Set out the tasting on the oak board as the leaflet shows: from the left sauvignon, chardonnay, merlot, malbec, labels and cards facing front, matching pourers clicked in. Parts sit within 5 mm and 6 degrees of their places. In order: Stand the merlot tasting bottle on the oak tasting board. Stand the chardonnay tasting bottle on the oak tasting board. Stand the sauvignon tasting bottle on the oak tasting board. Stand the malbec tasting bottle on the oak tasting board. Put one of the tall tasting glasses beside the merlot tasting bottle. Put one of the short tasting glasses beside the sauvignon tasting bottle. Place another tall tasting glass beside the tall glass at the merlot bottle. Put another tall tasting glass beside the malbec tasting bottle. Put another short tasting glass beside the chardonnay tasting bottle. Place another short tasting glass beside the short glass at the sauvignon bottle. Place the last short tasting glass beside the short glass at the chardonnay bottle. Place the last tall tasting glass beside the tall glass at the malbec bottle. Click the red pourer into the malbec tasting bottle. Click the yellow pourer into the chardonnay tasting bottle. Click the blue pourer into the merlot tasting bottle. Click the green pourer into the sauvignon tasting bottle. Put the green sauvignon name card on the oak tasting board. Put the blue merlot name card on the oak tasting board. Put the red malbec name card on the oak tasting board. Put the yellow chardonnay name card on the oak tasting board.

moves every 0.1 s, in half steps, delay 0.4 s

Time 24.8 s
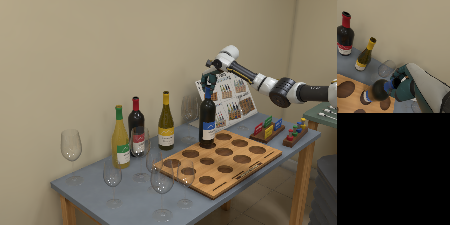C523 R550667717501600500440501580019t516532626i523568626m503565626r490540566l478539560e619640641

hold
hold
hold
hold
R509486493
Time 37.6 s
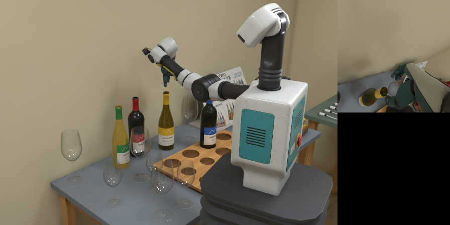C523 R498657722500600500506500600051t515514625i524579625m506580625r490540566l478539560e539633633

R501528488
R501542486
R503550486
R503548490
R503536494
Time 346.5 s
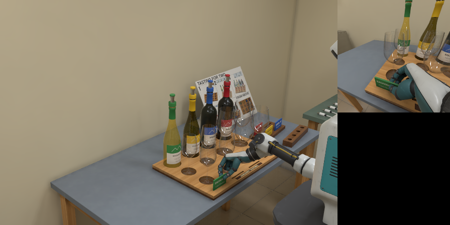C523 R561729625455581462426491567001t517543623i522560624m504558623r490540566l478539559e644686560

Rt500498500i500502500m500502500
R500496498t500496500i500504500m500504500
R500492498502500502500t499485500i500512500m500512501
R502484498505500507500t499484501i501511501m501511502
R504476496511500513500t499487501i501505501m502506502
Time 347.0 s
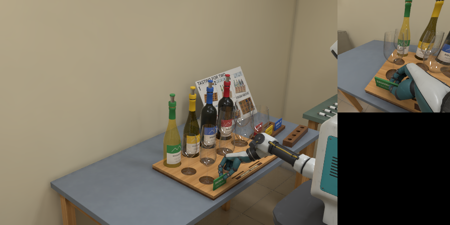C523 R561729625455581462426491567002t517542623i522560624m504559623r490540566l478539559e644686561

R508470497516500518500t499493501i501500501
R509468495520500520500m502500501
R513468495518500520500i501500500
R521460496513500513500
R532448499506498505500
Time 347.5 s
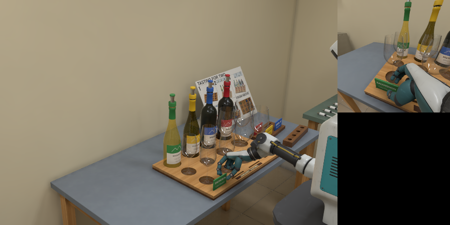C523 R561726625452580465427485567029t516527624i523571625m505570624r490540566l478539559e647687560

R541428508498498498500
R548414517495496491500
R552402526493496489500
R551400532491496487500
R549398533491496487500
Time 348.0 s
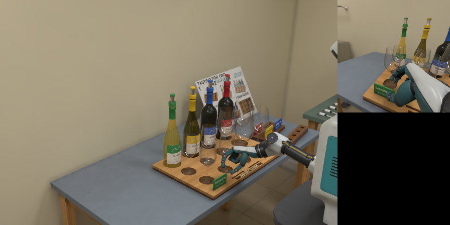C523 R565717626442577475430468563032t515523624i524570625m506570625r490540566l478539559e658687559

R549398535492496485500
R547400535492496485500
R547402535492496485500
R541410530491496487500
R533424526493496489500
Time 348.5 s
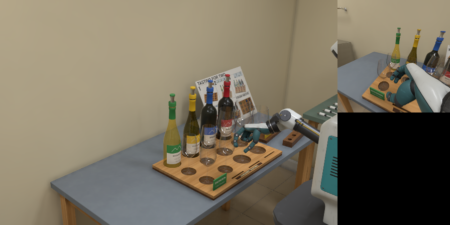C523 R579694632450581468425478563032t515523624i524570625m506570625r490540566l478539559e671675571

R524446519495496491500
R515466510
R508482503
hold
hold
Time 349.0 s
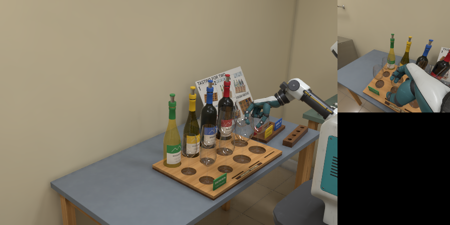C523 R590672641461583461422492562032t515523624i524570625m506570625r490540566l478539559e674660584

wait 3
R496498498
hold
R498496496
hold
hold
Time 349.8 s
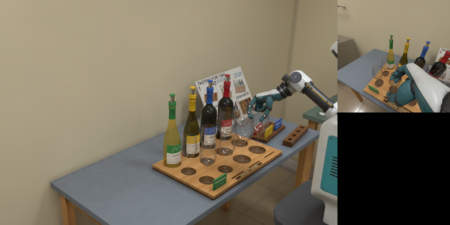C523 R592668642463584460421494561032t515523624i524570625m506570625r490540566l478539559e673657586

hold
B500499500
B502494500
B504488500
B506482500
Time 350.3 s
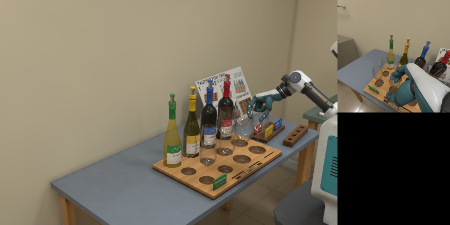C523 R592668642463584460421494561032t515523624i524570625m506570625r490540566l478539559e673657586

B508475500
B510469500
B512464499
B513460499
B515454500
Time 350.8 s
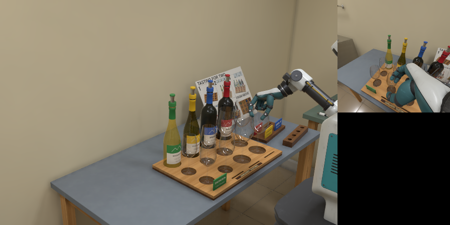C523 R595668648463584460421494561032t515523624i524570625m506570625r490540566l478539559e675657590

B516451500
B517447499
B518443499
B519441500
B520440500
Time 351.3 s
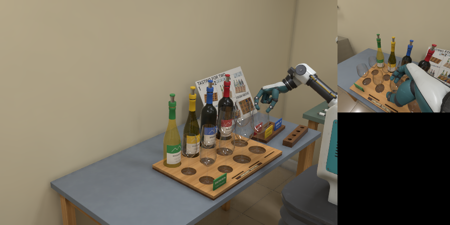C523 R606668669463584460421494561032t515523624i524570625m506570625r490540566l478539559e685657610

B520439499
R496496496500500498500 B520437499
B520437500
B520438500
B520440499
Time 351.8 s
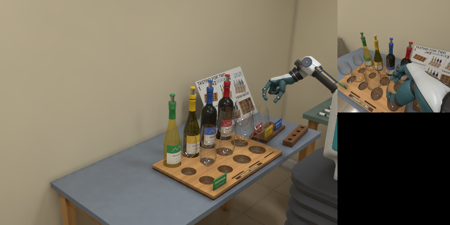C523 R621668699463584460421494561032t515523624i524570625m506570625r490540566l478539559e700657639

B519441499
B518444500
B517448500
B516451499
B514456499
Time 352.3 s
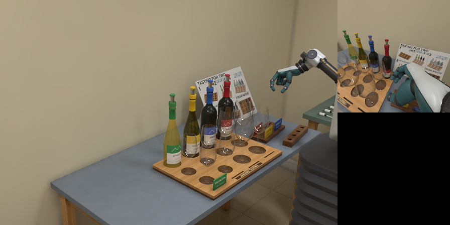C523 R637668731463584460421495561032t515523624i524570625m506570625r490540566l478539559e716657671

B513460500
B511465500
B509471500
B508477500
B506483500
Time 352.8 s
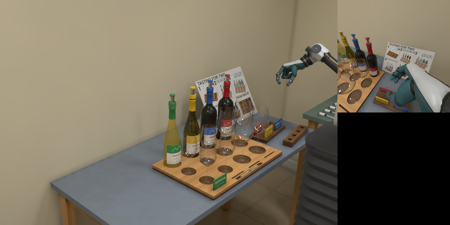C523 R650668757463584460421495562032t515523624i524570625m506570625r490540566l478539559e729657697

B503490500
B501496500
hold
hold
hold
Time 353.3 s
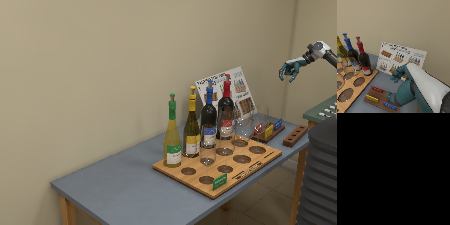C523 R657668769463584460421495562032t515523624i524570625m506570625r490540566l478539559e736657711

hold
R502506504
R499516508
R499536508
R497558508
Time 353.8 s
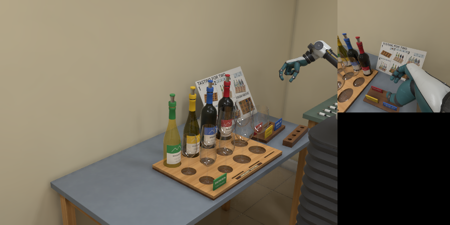C523 R657668769463584460421495561032t515523624i524570625m506570625r490540566l478539559e737657712

R499584506
R499598506
R502606504
R500606502
R500604500
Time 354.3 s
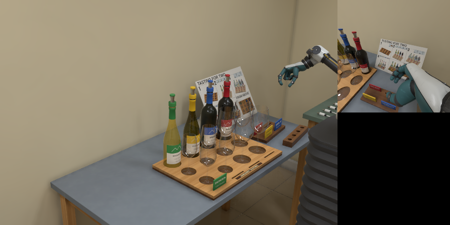C523 R657677772463584460421495561032t515523624i524570625m506570625r490540566l478539559e735660711

R500604496
R500592496
R500574498
R498550498
R498530498
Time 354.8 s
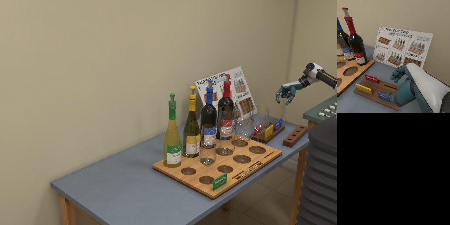C523 R657705773463584459421495561032t515523624i524570625m506570625r490540566l478539559e729668706

R500512498
hold
hold
hold
hold
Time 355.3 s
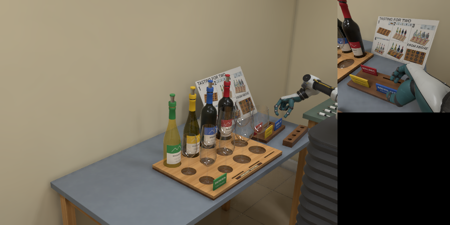C523 R657721773463584460421495561032t515523624i524570625m506570625r490540566l478539559e723672704

hold
hold
R500494496
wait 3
R500506498
R500518498
R498530498
R498534496
R500530496
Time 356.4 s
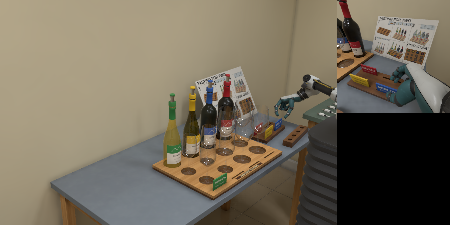C523 R657721773463584460421495562032t515523624i524570625m506570625r490540566l478539559e723672704

R500518498
R500506498
hold
hold
R500496496
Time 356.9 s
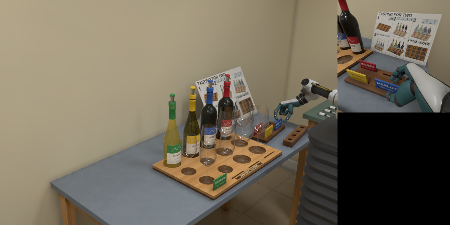C523 R657728773463584460421495561032t515523624i524570625m506570625r490540566l478539559e719672704

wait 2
Rt499501501i499498500m499498500
Rt499505500m499496499
Rt500506500i499498500
Rt501507499i499497500m499496499
Rt501507499m499497499
Rt501506499i500497499m499497499
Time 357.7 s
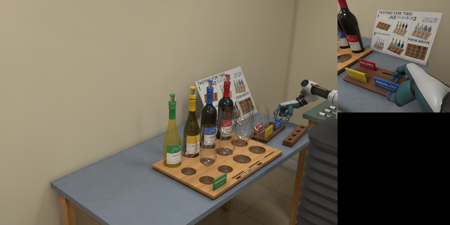C523 R657730773463584460421495562031t515524625i523569625m506569625r490540566l478539559e718672705

Rt501505499i500496499m499497499
Rt501505499m499497499
Rt501504499m500497499
Rt500504500i499498500m500497499
Rt500503500i499498500
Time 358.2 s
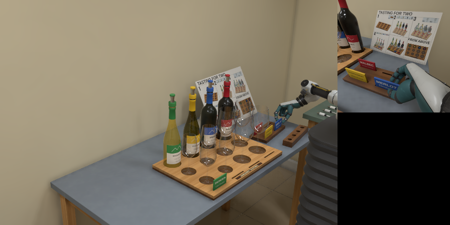C523 R657730773463584460421495561016t516534624i522565625m505564624r490540566l478539559e718672705

Rt500503500i500498500m500498500
Rt501504499i500497499m500498499
Rt501505499i500497499m500498499
R500492496i500497499m500497499
R501486494t500504499m500498500
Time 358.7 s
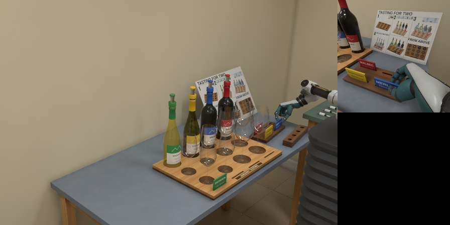C523 R657730773463584460421495561006t516539623i521561624m504560622r490540566l478539559e718672705

R499476492502500502500t500505499
R497466488502502504500t499506498
R494452481503502506500t500507497
R493436473507502509500t500508497
R490420463509504513500t500508497
